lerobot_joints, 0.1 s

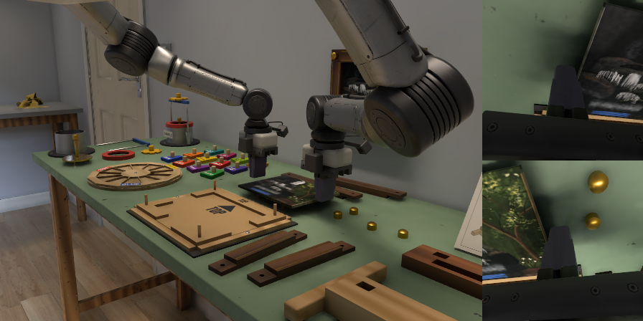R joints 12 35 -42 100 34 -86 64, 390 -236 42, 0 0 -100, -42 -91 0, 0. L joints 54 5 -94 64 59 -69 41, 486 -30 42, -1 0 -100, -43 -91 0, 0. Torso joints 512. Base. Camera -458 -497 325, 85 47 -23, 48 -88 0
{"right_j1.pos": 12.3, "right_j2.pos": 34.6, "right_j3.pos": -41.8, "right_j4.pos": 100.2, "right_j5.pos": 34.1, "right_j6.pos": -86.1, "right_j7.pos": 64.5, "right_grip.pos": 0, "left_j1.pos": 53.6, "left_j2.pos": 4.6, "left_j3.pos": -93.8, "left_j4.pos": 63.6, "left_j5.pos": 59.2, "left_j6.pos": -69.4, "left_j7.pos": 40.8, "left_grip.pos": 0, "t1.pos": 511.6, "forward.pos": 0.0, "left.pos": 0.0, "turn_left.pos": 0.0}

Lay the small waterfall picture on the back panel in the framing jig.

{"right_j1.pos": 13.1, "right_j2.pos": 33.4, "right_j3.pos": -42.3, "right_j4.pos": 97.6, "right_j5.pos": 33.6, "right_j6.pos": -85.0, "right_j7.pos": 63.7, "right_grip.pos": 0, "left_j1.pos": 53.0, "left_j2.pos": 2.6, "left_j3.pos": -93.9, "left_j4.pos": 60.2, "left_j5.pos": 58.7, "left_j6.pos": -68.4, "left_j7.pos": 40.0, "left_grip.pos": 0, "t1.pos": 511.7, "forward.pos": 0.1, "left.pos": 0.0, "turn_left.pos": 0.0}
